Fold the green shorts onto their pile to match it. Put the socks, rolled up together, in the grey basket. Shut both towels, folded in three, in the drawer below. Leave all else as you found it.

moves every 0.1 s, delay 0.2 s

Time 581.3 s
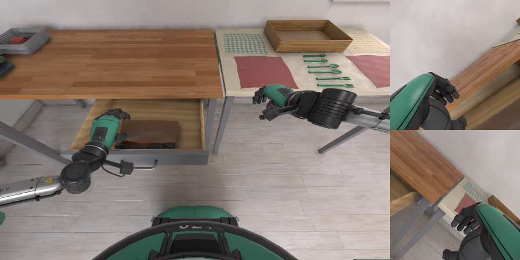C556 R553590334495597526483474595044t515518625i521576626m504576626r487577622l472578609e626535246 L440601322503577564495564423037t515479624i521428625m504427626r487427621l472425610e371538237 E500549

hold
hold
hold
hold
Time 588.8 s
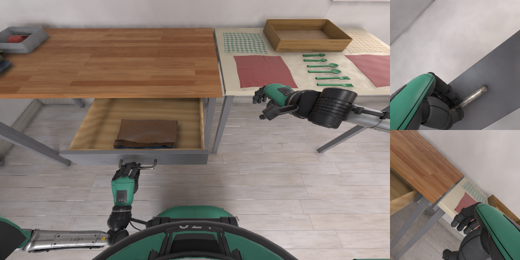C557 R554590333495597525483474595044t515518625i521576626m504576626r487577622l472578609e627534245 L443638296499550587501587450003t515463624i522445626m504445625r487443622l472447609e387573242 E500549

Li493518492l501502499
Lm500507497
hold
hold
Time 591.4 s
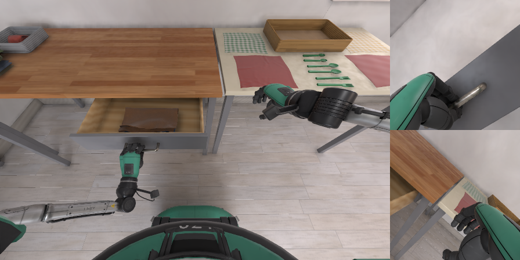C557 R554590333495597525483474595044t515518625i521576626m504576626r487577622l472578609e627534245 L443639320500551586500586449000t514459623i520452624m504452622r488448620l473447609e390573249 E500549

L500494519
L500494519
L500494518
L500494518
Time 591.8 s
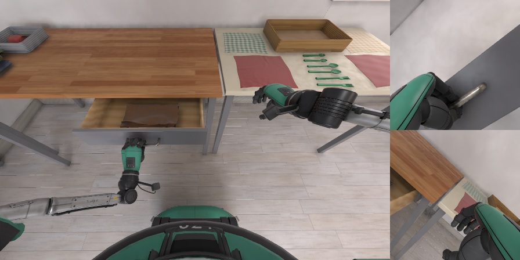C557 R554590333495597525483474595044t515518625i521576626m504576626r487577622l472578609e627534245 L443639326500551586500586449000t514459623i520452624m504452622r488448620l473447609e391574251 E500549

L500494519
L500494519
L500494518
L500494518
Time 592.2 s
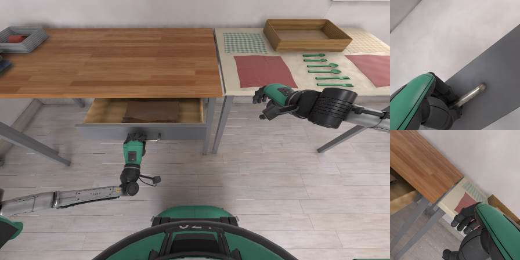C557 R554590333495597525483474595044t515518625i521576626m504576626r487577622l472578609e627534245 L443639332500551586500586449000t514459623i520452624m504452622r488448620l473447609e392574252 E500549

L500494519
L500494519
L500494518
L500493518
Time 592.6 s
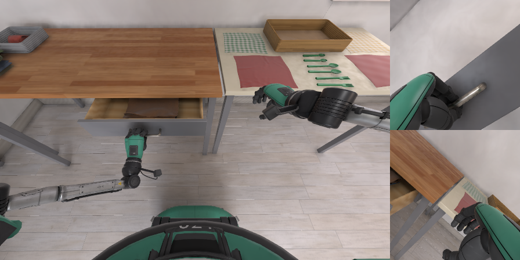C557 R554590333495597525483474595044t515518625i521576626m504576626r487577622l472578609e627534245 L443640338500551586500586449000t514459623i520452624m504452622r488448620l473447609e394575254 E500549

L500493518
L500493519
L500493519
L500493519
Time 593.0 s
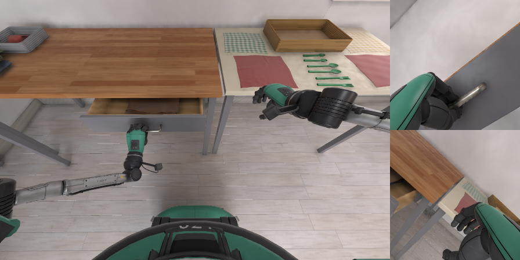C557 R554590333495597525483474595044t515518625i521576626m504576626r487577622l472578609e627534245 L443640345500551586500586449000t514459623i520452624m504452622r488448620l473447609e396576257 E500549

L500493518500499500500
L500493518
L500493519
L500493519
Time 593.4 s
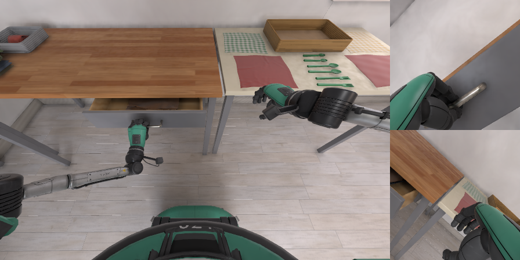C557 R554590333495597525483474595044t515518625i521576626m504576626r487577622l472578609e627534245 L443640351500551586500586449000t514459623i520452624m504452622r488448620l473447609e398576259 E500549

L500493518
L500493517
L500493515
L500493512
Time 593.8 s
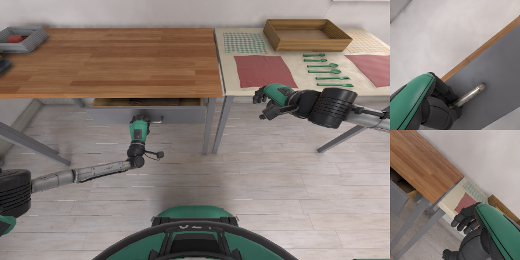C557 R554590333495597525483474595044t515518625i521576626m504576626r487577622l472578609e627534245 L443640356500551586500586449000t514459623i520452624m504452622r488448620l473447609e400577261 E500549

L500493510
hold
hold
hold
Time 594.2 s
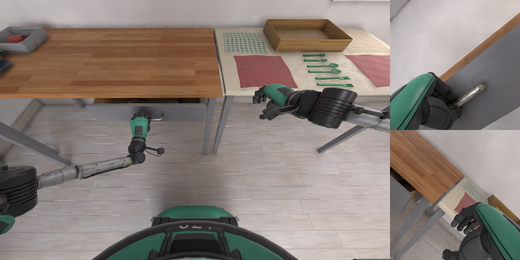C557 R554590333495597525483474595044t515518625i521576626m504576626r487577622l472578609e627534245 L443640361500551586500586449000t514459623i520452624m504452622r488448620l473447609e402577263 E500549

hold
L500493504
hold
L500493505
L500494507
L500494508
L500494508
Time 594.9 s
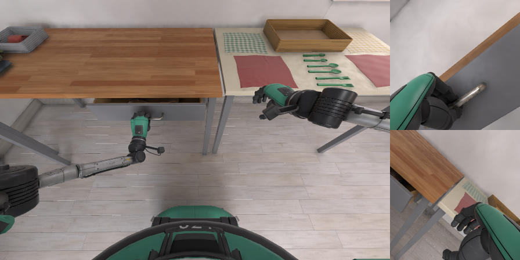C557 R554590333495597525483474595044t515518625i521576626m504576626r487577622l472578609e627534245 L443640361500551586500586449000t514459623i520452624m504452622r488448620l473447609e402577263 E500549

L500494507
L500494507i499514493
L500494508
L500494508
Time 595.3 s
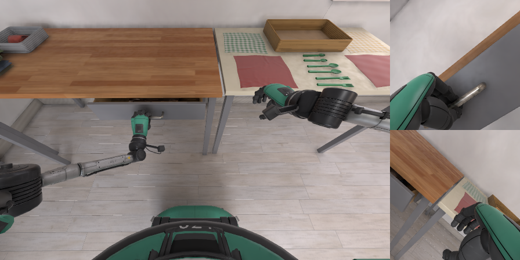C557 R554590333495597525483474595044t515518625i521576626m504576626r487577622l472578609e627534245 L443640363500551586500586449000t514459623i520452624m504452622r488448620l473447609e403578264 E500549

L500494508
L500494508m501502499
L500494508
L500494508
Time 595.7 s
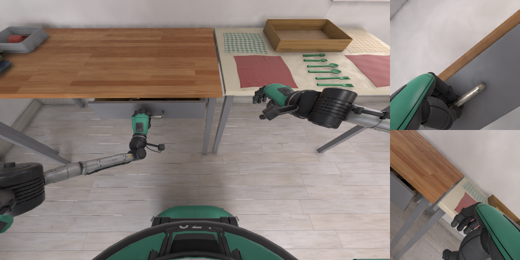C557 R554590333495597525483474595044t515518625i521576626m504576626r487577622l472578609e627534245 L443640365500551586500586449000t514459623i522452624m504452622r488448620l473447609e404578265 E500549

L500494508
L500494508
L500494508
L500494508
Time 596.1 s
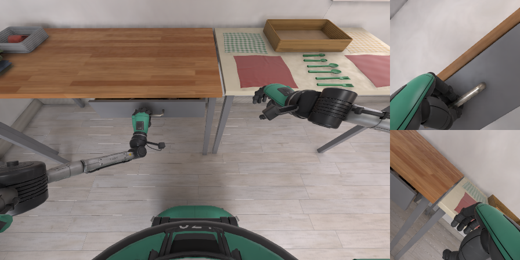C557 R554590333495597525483474595044t515518625i521576626m504576626r487577622l472578609e627534245 L443640367500551586500586449000t514459623i522452624m505452622r488448620l473447609e405578266 E500549

L500494508
L500494507
L500494507
L500494508
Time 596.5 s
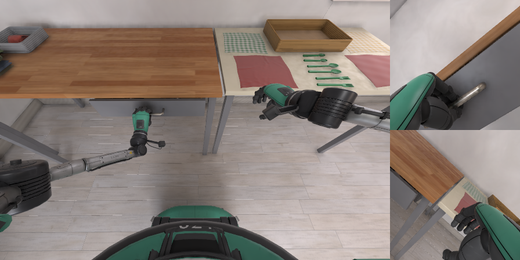C557 R554590333495597525483474595044t515518625i521576626m504576626r487577622l472578609e627534245 L443640369500551586500586449000t514459623i522452624m505452622r488448620l473447609e406578267 E500549

L500494508
L500494508
L500494508
L500494508
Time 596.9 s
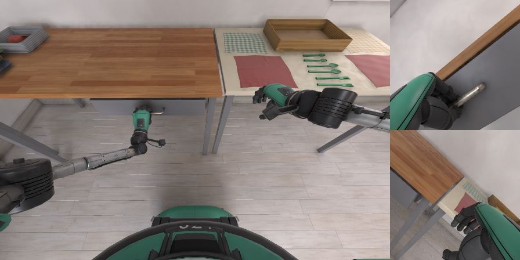C557 R554590333495597525483474595044t515518625i521576626m504576626r487577622l472578609e627534245 L443640370500551586500586449000t514459623i522452624m505452622r488448620l473447609e407578268 E500549

L500494508
L500494508
L500494507
L500494507
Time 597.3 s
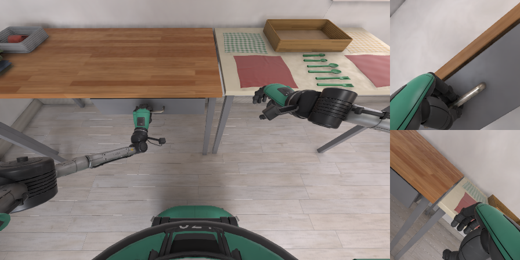C557 R554590333495597525483474595044t515518625i521576626m504576626r487577622l472578609e627534245 L443640372500551586500586449000t514459623i522452624m505452622r488448620l473447609e408578269 E500549

L500494507
L500494508
L500494507
L500494507
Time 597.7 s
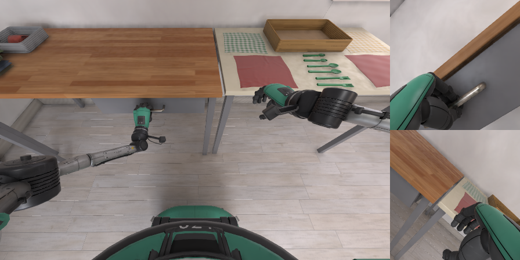C557 R554590333495597525483474595044t515518625i521576626m504576626r487577622l472578609e627534245 L443640374500551586500586449000t514459623i522452624m505452622r488448620l473447609e410579269 E500549

L500493509
L500493510
L500493510
L500499498500500500500
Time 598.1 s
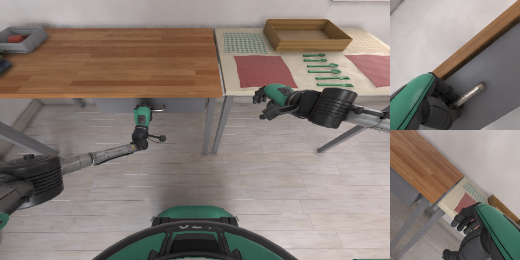C557 R554590333495597525483474595044t515518625i521576626m504576626r487577622l472578609e627534245 L443641376500551586500586449000t514459623i522452624m505452622r488448620l473448609e411579271 E500549

hold
hold
hold
hold
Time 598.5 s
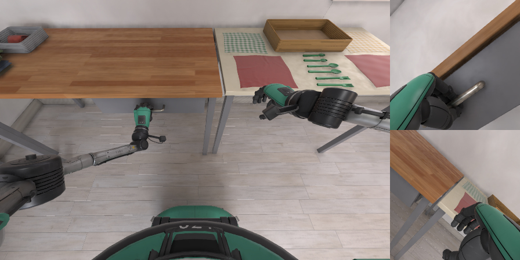C557 R554590333495597525483474595044t515518625i521576626m504576626r487577622l472578609e627534245 L443641375500551586500586449000t514457622i522452624m505451622r488448620l473448609e411579270 E500549

hold
Lt505474487i498513494
Lt503484494i499506497m500499501r500498501l499497500
L501497499t502499500i500497500m499494502r499496501l499494501
Lt501506502i501492501m499492503r499494501l499493501
Li500493501l500495500
L500499499t501505501m500495501r500498501l500497500
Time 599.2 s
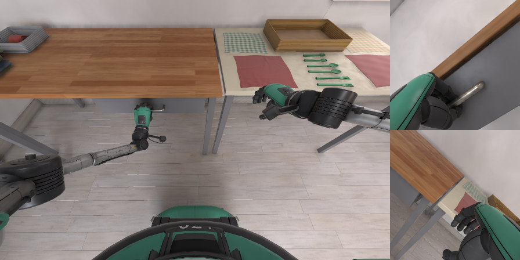C557 R554590333495597525483474595044t515518625i521576626m504576626r487577622l472578609e627534245 L443641375500551586500586449000t514459623i521449624m504448624r488445621l472444609e411579270 E500549

Lt501506500i501493501m500493501r500497501l500496500
L500500499i501493501m500492501
L500499498t500503500i501492501m500492502r500497500l500497500
Lt500502500i500490501m500490501r500496500l500496500
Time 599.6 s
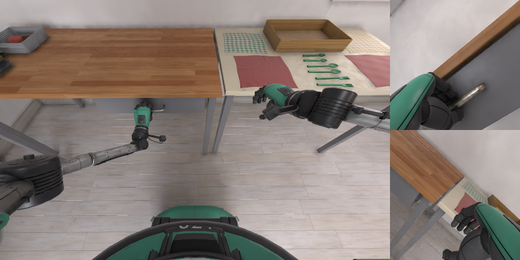C557 R554590333495597525483474595044t515518625i521576626m504576626r487577622l472578609e627534245 L443640375500551586500586449008t515467624i521443625m504443624r487441622l472439609e410579270 E500549

L499499498t500503500i500490500m500490501r500495500l500495500
L500499498t500504500i500488500m500489501r500495500l500495500
L500499498m500491501r500496500l500496500
L500498498t500505500i500490501m500490501r500495500l500495500
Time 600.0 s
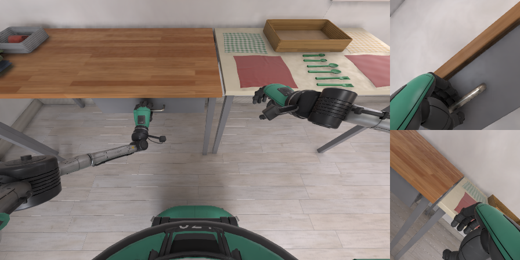C557 R554590333495597525483474595044t515518625i521576626m504576626r487577622l472578609e627534245 L443639374500551586500586449020t515470624i521435625m504435625r487436622l473434609e409579269 E500549

L499498497t500505500i500490501m500490501r500495500l500495500
L499498497t500506500i499490500m500490500r500495500l500495500
L499499498
L500499498i500495500m500496500
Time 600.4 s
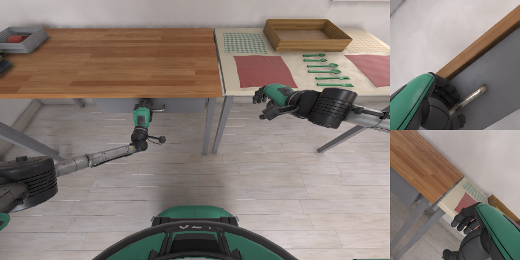C557 R554590333495597525483474595044t515518625i521576626m504576626r487577622l472578609e627534245 L443639373500551586500586449033t515475624i521427625m504427625r487431622l473429609e408578269 E500549

Li500498501m500499501
L500500499i500500501m500503501
Li500502501m500506500
Li500503501m500506500
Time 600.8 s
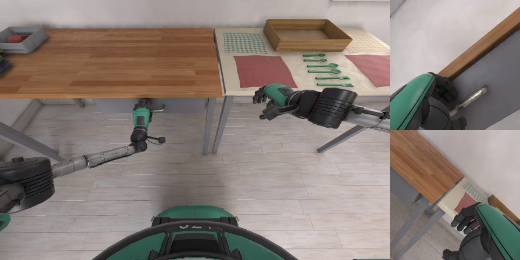C557 R554590333495597525483474595044t515518625i521576626m504576626r487577622l472578609e627534245 L443638372500551586500586449042t515478624i521422625m504421626r487428622l473426609e407578268 E500549

L500500500i501504500
Rt500499500i500501500r500501500l500501500 L500499499i500504500m500502500
L500498496i500503499
Rt500498500i500502500m500502500r500502500l500503500 L500496493
